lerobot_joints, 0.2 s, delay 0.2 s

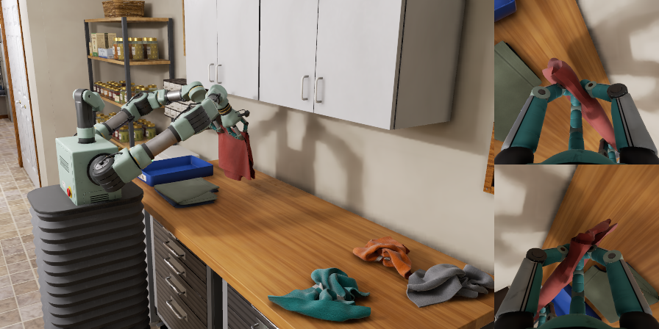R joints 121 15 -103 66 -114 90 25, 689 -89 305, 57 0 -82, -82 0 -57, 3, tips 0 -13 145, 6 6 142, -5 6 142. L joints 118 16 -96 67 -123 95 23, 689 90 304, 58 0 -82, 82 0 58, 3, tips 0 13 144, 3 -6 141, -7 -5 142. Torso joints 391. Base. Camera -417 -1812 765, 53 80 -28, 84 -55 1
{"right_j1.pos": 121.4, "right_j2.pos": 14.6, "right_j3.pos": -103.3, "right_j4.pos": 66.0, "right_j5.pos": -114.0, "right_j6.pos": 90.2, "right_j7.pos": 24.8, "right_grip.pos": 2, "right_thumb_x.pos": 0.0, "right_thumb_y.pos": -13.3, "right_thumb_z.pos": 145.3, "right_index_x.pos": 5.6, "right_index_y.pos": 5.5, "right_index_z.pos": 142.2, "right_middle_x.pos": -4.6, "right_middle_y.pos": 6.2, "right_middle_z.pos": 141.7, "left_j1.pos": 117.8, "left_j2.pos": 15.9, "left_j3.pos": -96.0, "left_j4.pos": 67.3, "left_j5.pos": -122.6, "left_j6.pos": 95.4, "left_j7.pos": 23.4, "left_grip.pos": 2, "left_thumb_x.pos": 0.0, "left_thumb_y.pos": 13.0, "left_thumb_z.pos": 144.5, "left_index_x.pos": 3.4, "left_index_y.pos": -5.9, "left_index_z.pos": 141.0, "left_middle_x.pos": -6.8, "left_middle_y.pos": -4.9, "left_middle_z.pos": 142.0, "t1.pos": 391.4, "forward.pos": 0.0, "left.pos": 0.0, "turn_left.pos": 0.0}

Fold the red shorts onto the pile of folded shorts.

{"right_j1.pos": 121.4, "right_j2.pos": 15.0, "right_j3.pos": -103.3, "right_j4.pos": 66.1, "right_j5.pos": -114.0, "right_j6.pos": 90.1, "right_j7.pos": 24.7, "right_grip.pos": 5, "right_thumb_x.pos": 0.0, "right_thumb_y.pos": 7.7, "right_thumb_z.pos": 133.0, "right_index_x.pos": -12.4, "right_index_y.pos": -7.1, "right_index_z.pos": 127.6, "right_middle_x.pos": 12.2, "right_middle_y.pos": -6.8, "right_middle_z.pos": 128.1, "left_j1.pos": 117.9, "left_j2.pos": 15.5, "left_j3.pos": -96.0, "left_j4.pos": 66.9, "left_j5.pos": -122.6, "left_j6.pos": 95.4, "left_j7.pos": 23.3, "left_grip.pos": 4, "left_thumb_x.pos": 0.0, "left_thumb_y.pos": -6.2, "left_thumb_z.pos": 133.2, "left_index_x.pos": -10.8, "left_index_y.pos": 6.2, "left_index_z.pos": 128.7, "left_middle_x.pos": 11.0, "left_middle_y.pos": 6.6, "left_middle_z.pos": 128.5, "t1.pos": 391.5, "forward.pos": -13.6, "left.pos": 90.5, "turn_left.pos": -0.1}
